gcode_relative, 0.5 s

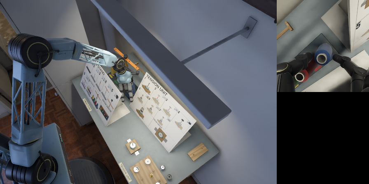R 686 342 931, 26 -2 -96, -54 -83 -13, 52, tips 0 -39 175, 30 124 157, 0 36 178, -30 124 157. Base. Camera 419 -375 1982, 23 51 -83, 90 -44 -2

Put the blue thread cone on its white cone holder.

G91 G1 X-5.0 Y0.0 Z39.2 A0.8 B-1.3 C3.3 S52.0
M100 (index) 0.0 -1.2 0.3
M100 (ring) 0.0 -1.2 0.3
